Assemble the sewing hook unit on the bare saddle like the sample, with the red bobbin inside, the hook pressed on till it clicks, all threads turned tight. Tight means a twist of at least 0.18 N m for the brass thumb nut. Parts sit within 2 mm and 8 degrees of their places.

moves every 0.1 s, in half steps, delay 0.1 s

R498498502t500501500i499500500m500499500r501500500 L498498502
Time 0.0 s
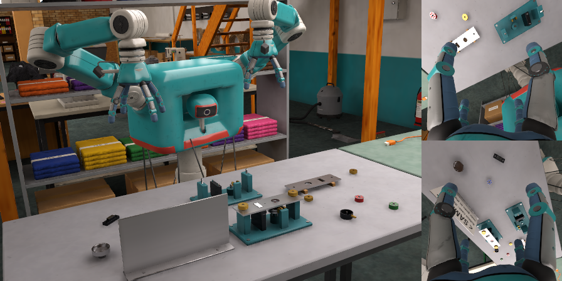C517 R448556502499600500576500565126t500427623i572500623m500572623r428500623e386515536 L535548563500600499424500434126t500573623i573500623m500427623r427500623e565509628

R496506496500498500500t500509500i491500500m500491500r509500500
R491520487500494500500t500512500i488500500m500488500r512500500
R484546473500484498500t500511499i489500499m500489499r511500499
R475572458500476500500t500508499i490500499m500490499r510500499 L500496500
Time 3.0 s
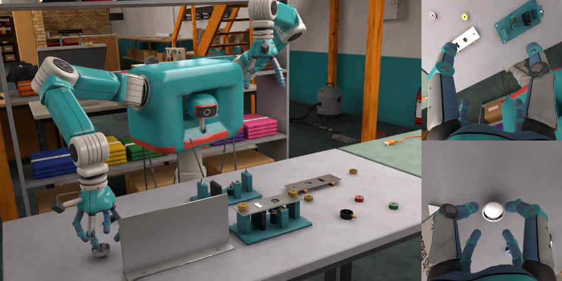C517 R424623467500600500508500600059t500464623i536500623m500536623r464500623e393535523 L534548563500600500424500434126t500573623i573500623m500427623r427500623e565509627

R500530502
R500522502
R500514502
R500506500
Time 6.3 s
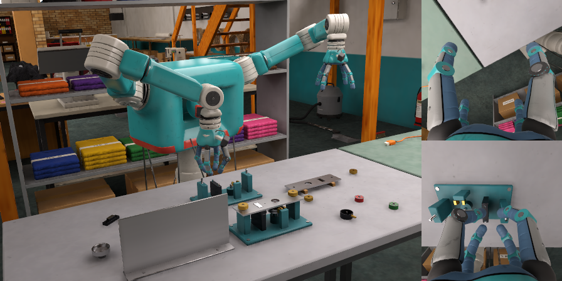C517 R495606536500600500405500532029t500479623i521500623m500521623r479500623e429521520 L608562628500600499425500434126t500573623i573500623m500427623r427500623e600523698

R545536546 L498498500
R517538519
R502522504
hold
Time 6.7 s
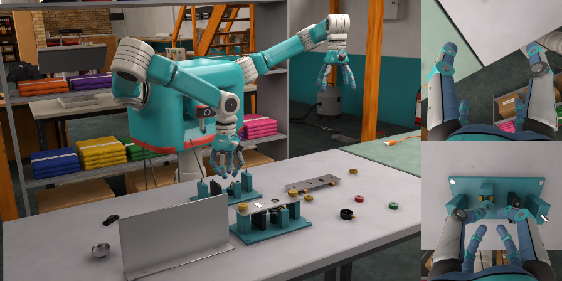C517 R503614544499600500405499532029t500479623i521500623m500521623r479500623e446524522 L608562628500600499424500434126t500573623i573500623m500427623r427500623e600524698

R500498500
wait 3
L498496504
hold
hold
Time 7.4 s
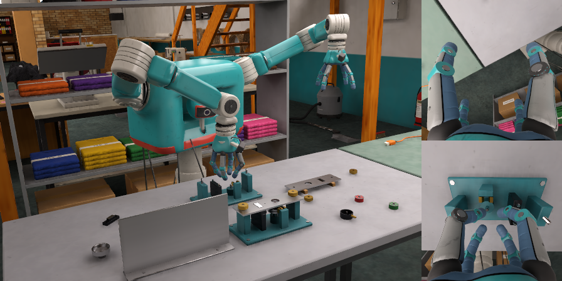C517 R503614544500600500405499532029t500479623i521500623m500521623r479500623e445525522 L608562628500600500424500434126t500573623i573500623m500427623r427500623e600524698

hold
R496478500t500492500i509500500m500509500r492500500
R491458493t500485500i515500500m500516500r485500500
R466452469498502498500r486500500 L498496502
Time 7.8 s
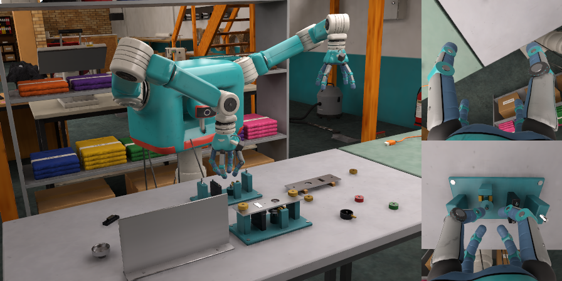C517 R503611543500600500405500532037t500475623i525500623m500524623r475500623e445524522 L608562628500600500424500434126t500573623i573500623m500427623r427500623e600524699

R438458441500504498500i509500500
R418476421500504500500
R409496413500504502500e396504496
R407506410500504500500
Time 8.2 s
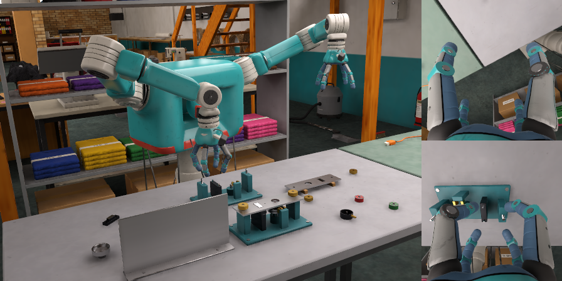C517 R489605530500600500406500535059t500464623i536500623m500536623r464500623e427521520 L608562628500600499424500434126t500573623i573500623m500427623r427500623e600524699

R409508409500504500500
R405510408498504500500
R407510410498504500500
R409510411500504500500e434516517
